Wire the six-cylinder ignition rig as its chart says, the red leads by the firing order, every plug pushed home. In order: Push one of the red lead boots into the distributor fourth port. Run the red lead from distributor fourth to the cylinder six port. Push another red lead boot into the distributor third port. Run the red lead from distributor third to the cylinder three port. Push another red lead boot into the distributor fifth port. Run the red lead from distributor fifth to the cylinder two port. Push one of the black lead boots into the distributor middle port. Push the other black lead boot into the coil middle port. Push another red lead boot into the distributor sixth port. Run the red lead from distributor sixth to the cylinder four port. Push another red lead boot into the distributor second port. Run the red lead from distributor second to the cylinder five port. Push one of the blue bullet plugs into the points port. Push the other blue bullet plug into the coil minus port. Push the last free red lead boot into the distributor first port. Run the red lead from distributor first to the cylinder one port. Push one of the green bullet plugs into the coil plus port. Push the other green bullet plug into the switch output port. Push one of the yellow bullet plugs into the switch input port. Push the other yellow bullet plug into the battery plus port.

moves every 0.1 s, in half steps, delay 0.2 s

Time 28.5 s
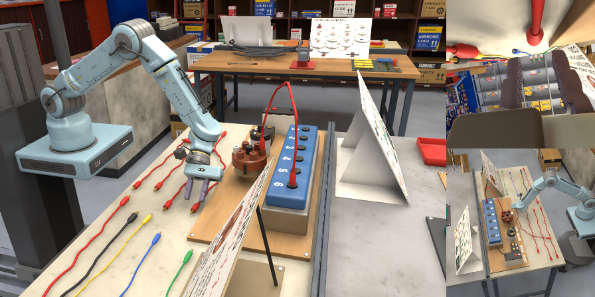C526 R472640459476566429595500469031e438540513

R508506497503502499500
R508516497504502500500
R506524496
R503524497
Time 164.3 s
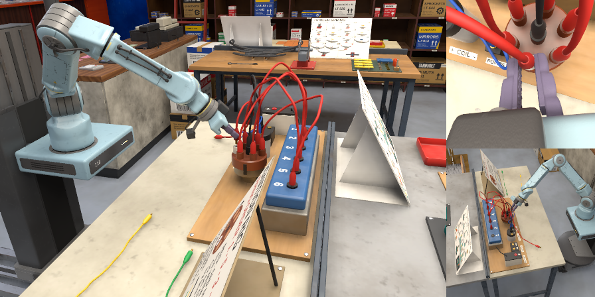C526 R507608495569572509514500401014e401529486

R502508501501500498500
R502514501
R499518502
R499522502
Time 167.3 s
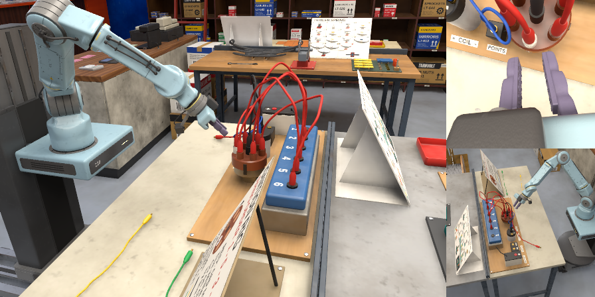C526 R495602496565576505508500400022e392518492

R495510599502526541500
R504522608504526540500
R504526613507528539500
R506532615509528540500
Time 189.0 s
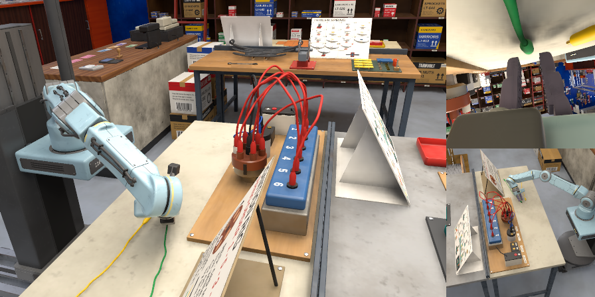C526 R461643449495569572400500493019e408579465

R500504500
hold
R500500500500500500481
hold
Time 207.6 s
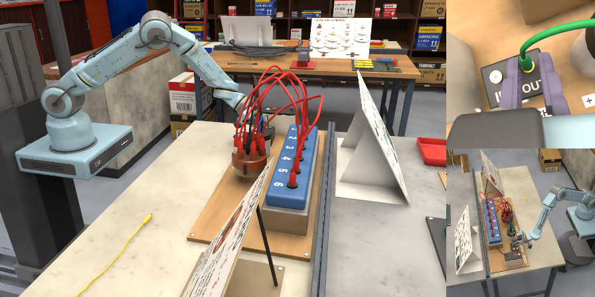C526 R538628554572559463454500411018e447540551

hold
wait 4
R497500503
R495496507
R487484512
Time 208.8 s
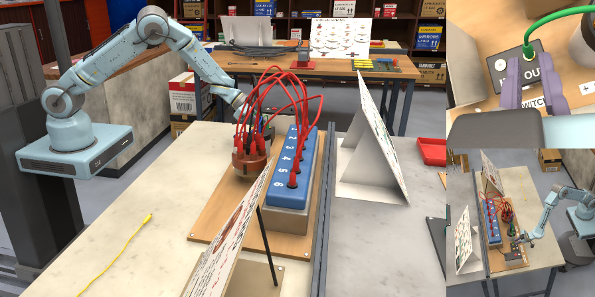C526 R531622558571560462453500412018e443533552

R428452471516526525500
R427462438519528529500
R429472417522528527500
R428476402524530528500
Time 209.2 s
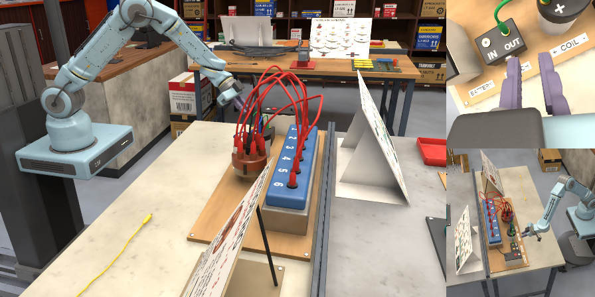C526 R518612555556572459441500419018e434523551

R429478400526530527500e451474421
R428480402527530525500e451480421
R429482400529530524500e450484423
R430490401530530522500e454492425
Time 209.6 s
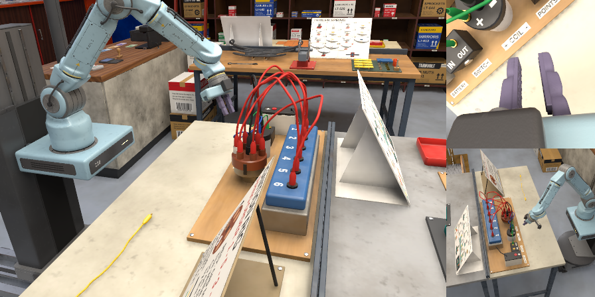C526 R500606532528590466423500437018e420514532

R435504401531530520500e462502426
R437514401532530518500e466512421
R438522398532530516500
R439526400533530515500
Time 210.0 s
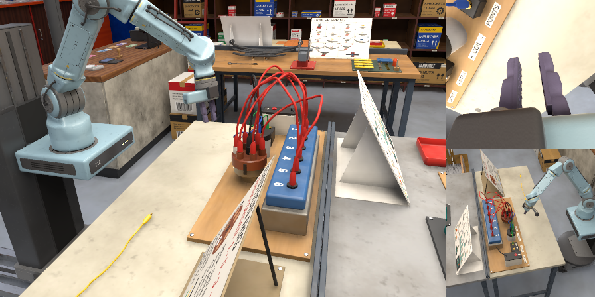C526 R486606511508598483410500456018e411513516

R440526403534530513500
R441524401535530509500e462536413
R443524402536530507500e458542412
R441524401534528506500e457548415
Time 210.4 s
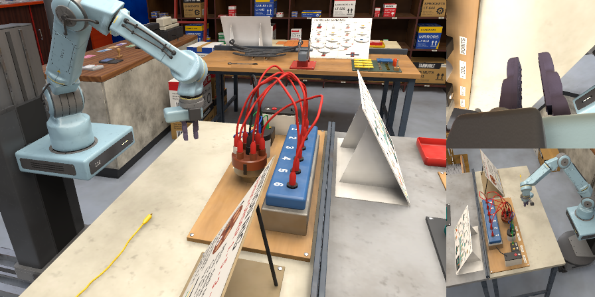C526 R473611489498600509403500478018e403520498

R444526404535528505505
R444530404536530501500
R447534407534530500508
R450540411535530498500
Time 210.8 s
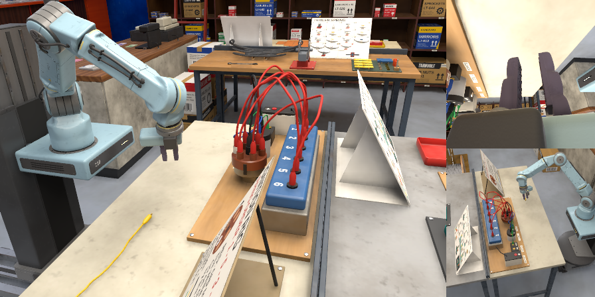C526 R460617467500594535400500500023e394531480

R455548417536528496500e460588429
R465554435534528494500
R476558455531526492500
R488558474522520493500
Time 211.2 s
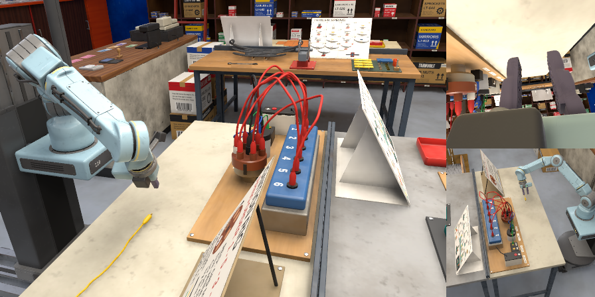C526 R451627450513580558403500522026e386549466

R497554492517514496500
R500540500508508497500
R500524500503504499500
R500510500
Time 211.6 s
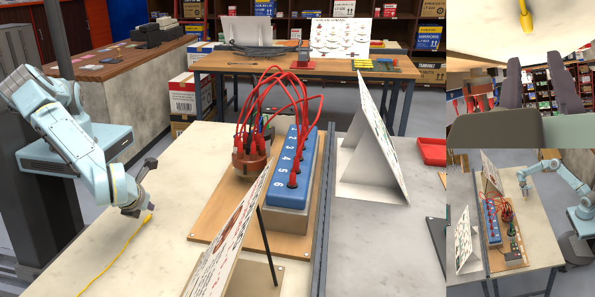C526 R449638446523572566406500533026e383561460

hold
hold
hold
hold
hold
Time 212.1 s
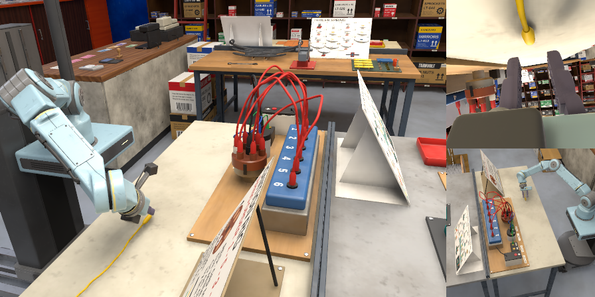C526 R449639446524572566406500534026e383562460

R502498501
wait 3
R495510502501500498493
R490520503503500499500
R491524501504502500500
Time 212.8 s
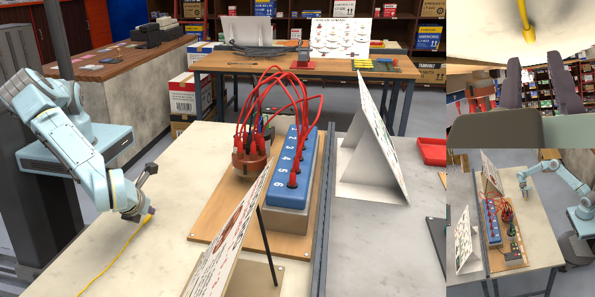C526 R449639447524572566406500534026e383562459

R496522500
R497518501
R500512500
hold
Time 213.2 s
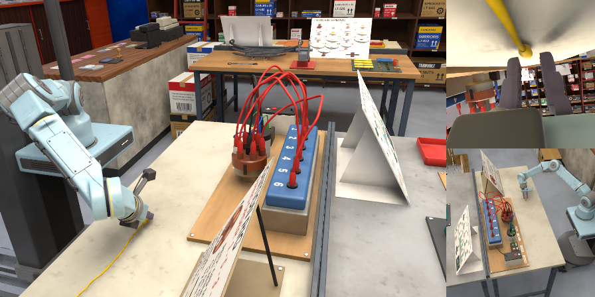C526 R448644447525570567406500535019e382565458

R500500500
R500500500500500500481
R500500500
hold
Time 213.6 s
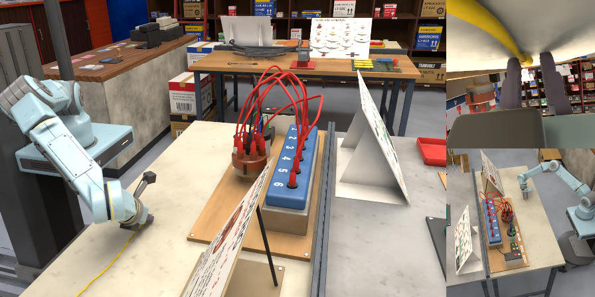C526 R448645447525570567406500535019e382566458

hold
hold
hold
hold
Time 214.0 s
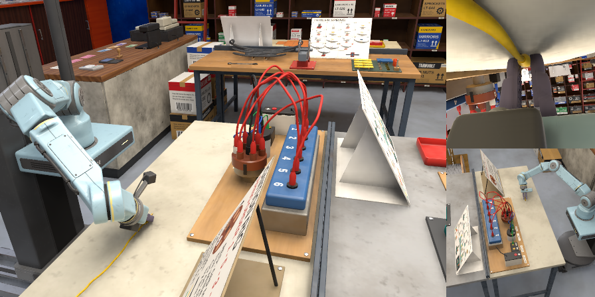C526 R448645447525570567406500535010e382566458

hold
R500488500498498499500
R499476502496496500500e494482504
R500458513490492503500
R500446528485486505500
R502446558478478507500
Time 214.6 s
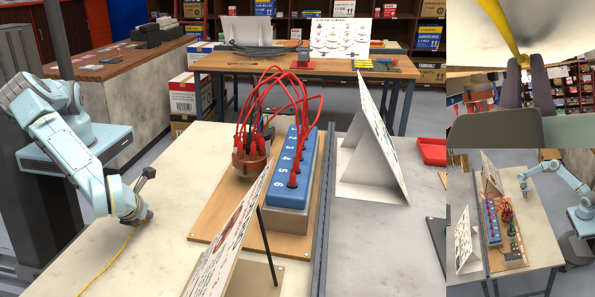C526 R448640448522573565405501532010e382561460

R502456584474474507500
R504464602472474507500e515404557
R505470611471474504500e516410564
R506472614471472502500e524412573
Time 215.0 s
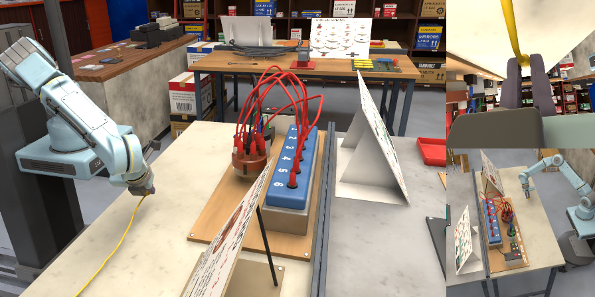C526 R448630465508585553401500514010e384541470

R507472612471474502500e529420577
R509472612472474500500e528424583
R510472611471474498500e528430590
R510472611471472498500e526434595
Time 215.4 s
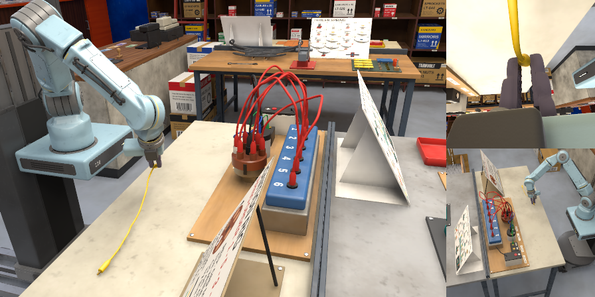C526 R450624490498594533400501494010e390522487

R509470612472472496500e524440601
R509470612472474494500e521444604
R511470613471474491500e515450606
R515474613472474489500e514460604
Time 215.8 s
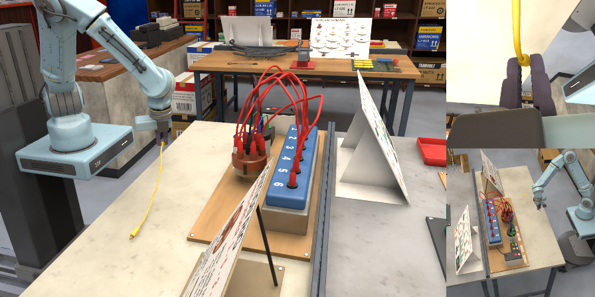C526 R451618515497599511404500473010e395509509

R518476611474474490500e513472597
R523480609476474489500e516480589
R527486609477474487500e520490576
R531488610476474485500e525496569
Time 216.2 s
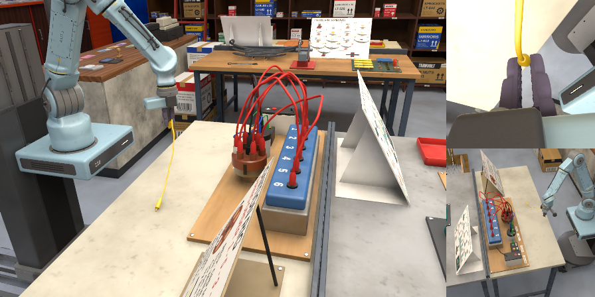C526 R455612539505599491411500454010e398502531

R531488610476474485500e528502568
R533486611477476483500e528506566
R534488613477474481500
R533488615479474481500
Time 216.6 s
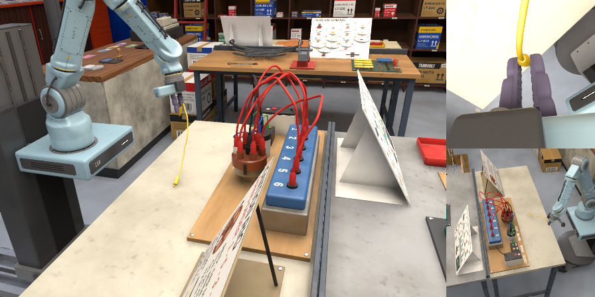C526 R462610563520595475422500438010e404502546

R533486615480474480500
R535486616481472478500
R535486616481472476500
R536486614484474475500
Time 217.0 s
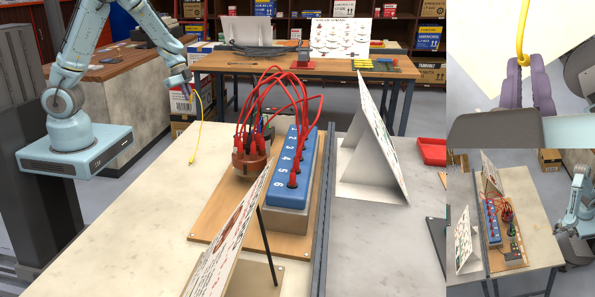C526 R470607589540585467436500423010e411505562

R539488607486476475500
R548492565488480481500
R561496521492486486500
R574502473497492492500
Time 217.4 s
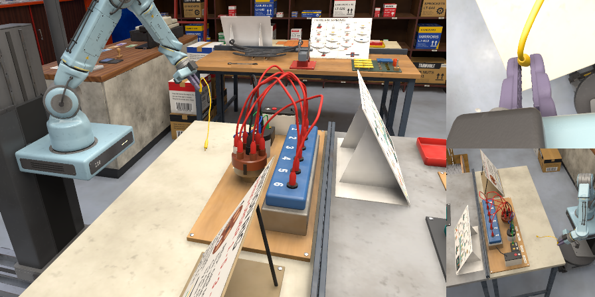C526 R479605610560573467451500413010e416511576

R583508437e536516462
R589510418
R593510413500500500500
R589508416
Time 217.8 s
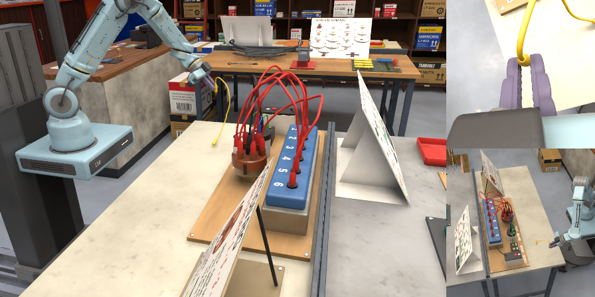C526 R494606602563571468454500411010e421514573

R587510415
R590510414
R589510416
R581516428
